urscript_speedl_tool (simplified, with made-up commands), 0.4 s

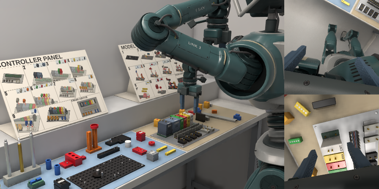R 225 525 1589, 0 100 0, 71 0 -70, 68. L 243 221 1140, 0 100 0, 53 0 85, 110. Base. Camera 1416, 0 28 96, 100 0 0

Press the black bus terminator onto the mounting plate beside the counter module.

right: speedl(in_tool([0.190, 0.011, 0.026, -0.01, -0.02, 0.10]), a=5)
right: rq_move(97)
left: speedl(in_tool([0.000, 0.000, 0.000, 0.00, 0.00, 0.00]), a=5)
left: rq_move(0)
set_base([0.000, 0.000, 0.000])
